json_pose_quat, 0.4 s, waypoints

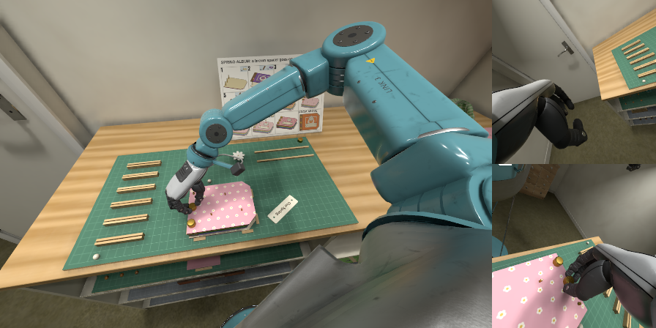R 436 -75 57, 1 0 -100, 6 100 0, 11, tips 14 33 124, 24 59 126, 6 59 125. L 362 417 307, 0 0 -100, -100 0 0, 13, tips 17 -27 107, 17 -67 108, 6 -44 74. Base. Head -37 47. Camera 162 -48 469, 54 -41 -73, -60 -80 0
{"right": {"position": [0.436, -0.075, 0.057], "rotation": [0.005, 0.029, 1.000, -0.001], "gripper": 0.011, "thumb": [0.014, 0.033, 0.124], "index": [0.024, 0.059, 0.126], "middle": [0.006, 0.059, 0.125]}, "left": {"position": [0.362, 0.417, 0.307], "rotation": [0.001, 0.708, -0.707, 0.001], "gripper": 0.013, "thumb": [0.017, -0.027, 0.107], "index": [0.017, -0.067, 0.108], "middle": [0.006, -0.044, 0.074]}, "base": [0.000, 0.000, 0.000], "head": [-0.644, 0.821]}

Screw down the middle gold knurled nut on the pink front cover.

{"right": {"position": [0.433, -0.075, 0.057], "rotation": [-0.001, 0.207, 0.978, 0.000], "gripper": 0.000, "thumb": [0.017, 0.046, 0.120], "index": [0.022, 0.050, 0.123], "middle": [0.006, 0.054, 0.123]}, "left": {"index": [0.018, -0.067, 0.108]}, "base": [0.000, 0.000, -0.001]}
